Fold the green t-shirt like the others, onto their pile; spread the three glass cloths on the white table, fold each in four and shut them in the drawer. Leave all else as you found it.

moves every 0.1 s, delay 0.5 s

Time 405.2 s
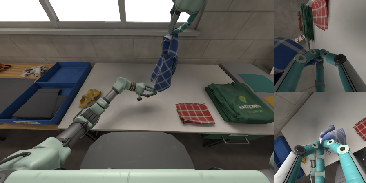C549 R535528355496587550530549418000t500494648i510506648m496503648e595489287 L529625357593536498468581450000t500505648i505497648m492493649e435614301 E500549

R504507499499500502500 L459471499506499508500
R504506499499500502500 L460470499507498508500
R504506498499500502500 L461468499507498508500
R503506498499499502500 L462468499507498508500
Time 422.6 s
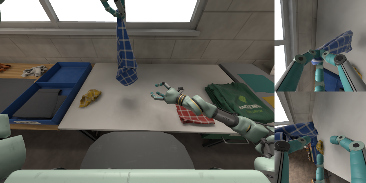C548 R530610348435534568484581444050t500467647i529516646m471516646e627595269 L483519374524576560553542426000t500505648i504496648m492493649e414504306 E500549

hold
hold
hold
hold
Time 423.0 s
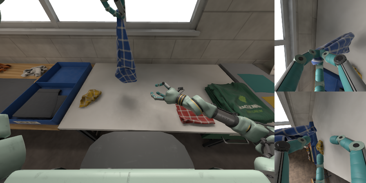C548 R530610348435534568484581444050t500467647i529516646m471516646e627595269 L483519374524576560553542426000t500505648i504496648m492493649e414504306 E500549

hold
hold
hold
hold
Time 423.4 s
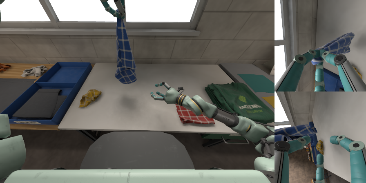C548 R530610348435534568484581444050t500467647i529516646m471516646e627595269 L483519374524576560553542426000t500505648i504496648m492493649e414504306 E500549

hold
hold
hold
hold
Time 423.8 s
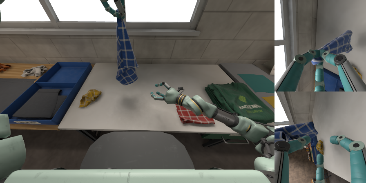C548 R530610348435534568484581444050t500467647i529516646m471516646e627595269 L483519374524576560553542426000t500505648i504496648m492493649e414504306 E500549

hold
hold
hold
hold
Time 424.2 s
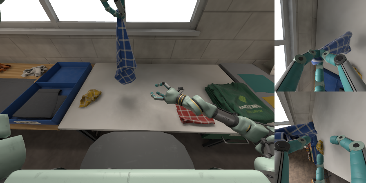C548 R530610348435534568484581444050t500467647i529516646m471516646e627595269 L483519374524576560553542426000t500505648i504496648m492493649e414504306 E500549

hold
hold
hold
hold
